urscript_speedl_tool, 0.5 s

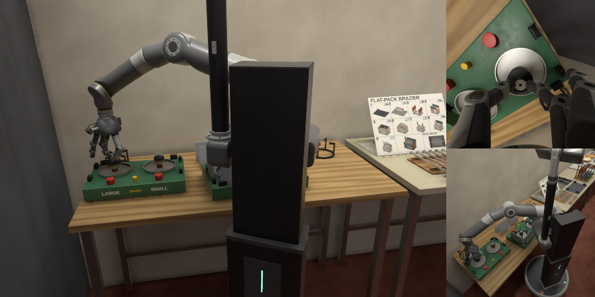R -483 518 1299, 0 100 0, -83 0 55, 19, tips 0 -22 176, 30 97 176, 0 20 178, -30 95 176. Base. Camera 656, -1 36 93, 100 3 0

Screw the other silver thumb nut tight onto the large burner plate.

speedl(in_tool([-0.001, -0.002, 0.000, 0.00, 0.00, 1.99]), a=5)
rq_move(249)
set_thumb([0.000, 0.000, 0.000])
set_index([0.000, -0.002, 0.001])
set_middle([0.000, 0.000, 0.000])
set_ring([0.000, 0.000, 0.000])
set_base([0.000, 0.000, 0.000])
